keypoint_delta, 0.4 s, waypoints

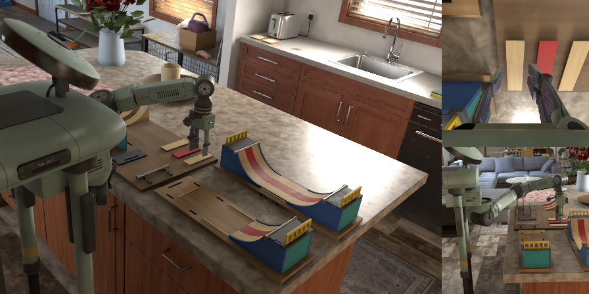R 0 774 1474, 0 100 0, -72 0 70, 49. Base. Camera 837, 5 46 89, 99 -10 0

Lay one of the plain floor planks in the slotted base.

R500526498500500501500499501 B500500500
